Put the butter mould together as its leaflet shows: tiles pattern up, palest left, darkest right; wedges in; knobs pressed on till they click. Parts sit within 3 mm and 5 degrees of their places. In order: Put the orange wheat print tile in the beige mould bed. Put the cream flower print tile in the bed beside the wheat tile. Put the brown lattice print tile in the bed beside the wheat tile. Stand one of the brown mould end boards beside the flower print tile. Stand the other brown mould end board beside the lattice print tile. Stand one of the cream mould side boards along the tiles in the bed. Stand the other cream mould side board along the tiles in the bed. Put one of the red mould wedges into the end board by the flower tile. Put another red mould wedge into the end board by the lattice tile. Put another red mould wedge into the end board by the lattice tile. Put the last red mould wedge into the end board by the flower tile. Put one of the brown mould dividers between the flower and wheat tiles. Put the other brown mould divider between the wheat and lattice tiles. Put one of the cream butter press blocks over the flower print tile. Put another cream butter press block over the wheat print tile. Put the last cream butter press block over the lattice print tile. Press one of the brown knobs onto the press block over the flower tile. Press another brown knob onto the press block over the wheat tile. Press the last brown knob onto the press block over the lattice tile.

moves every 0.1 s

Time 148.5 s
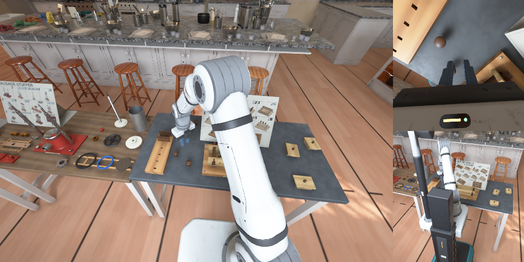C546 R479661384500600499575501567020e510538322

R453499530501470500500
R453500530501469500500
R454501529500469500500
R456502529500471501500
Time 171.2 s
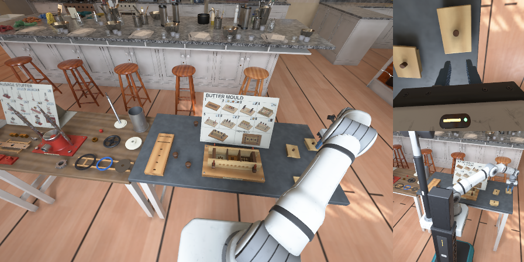C546 R672673386500600500600500491030e609583326

B531500500
B530500500
B524500500
B513500500
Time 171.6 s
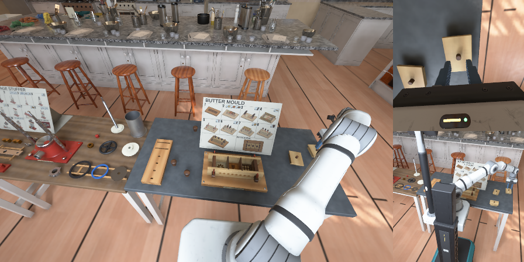C546 R672674386500600500600500491030e609583325

R500499499
hold
hold
hold
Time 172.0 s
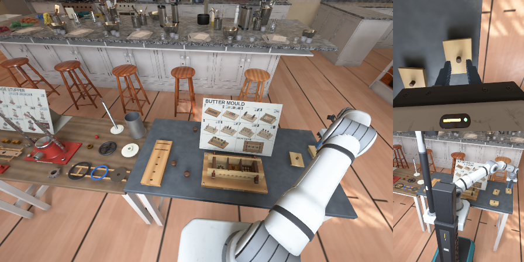C546 R672674386500600500600500491030e609583325

hold
R500507498
R500516498
R501519498
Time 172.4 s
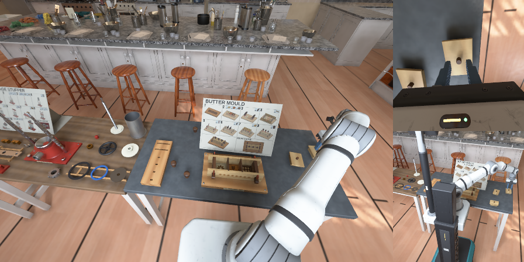C546 R672677385499600500600501491030e610585325

R501515499
R500509500
hold
hold
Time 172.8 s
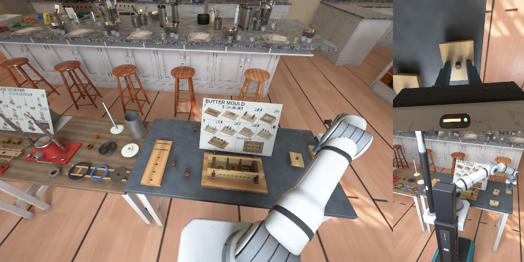C546 R672682385499600500600501491030e610587326

R500499500500499500470
hold
hold
hold
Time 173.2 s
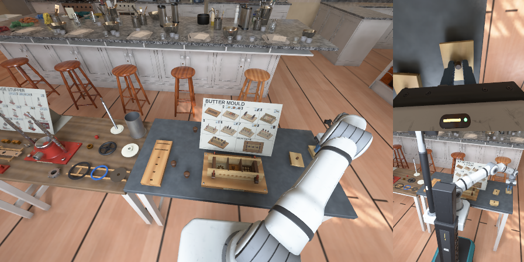C546 R672681385499600500600501492016e610587326

hold
hold
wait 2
R499490499
R497479499
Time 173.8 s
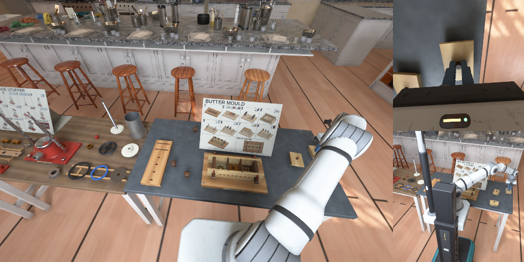C546 R672681385499600500600501492011e610586326

R489465497
R478460495
R465462493
R455470492
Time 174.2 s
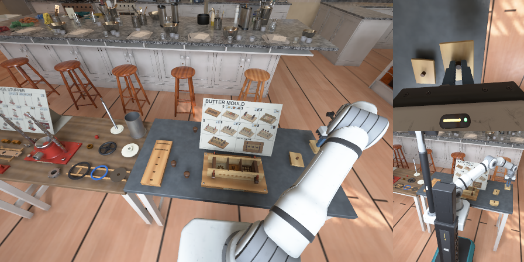C546 R666667384500600500600500492011e603568323

R450479490
R447485489500501500500
R446489489
R446490489
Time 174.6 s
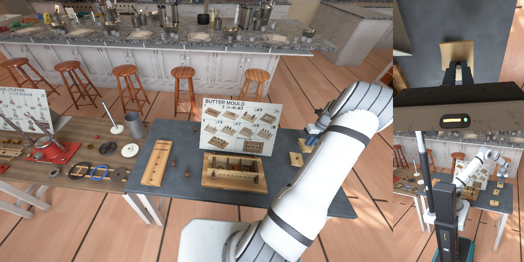C546 R644658380500600500600500491011e590549319

R446492489499500501500
R446493489
R445495490
R445496489
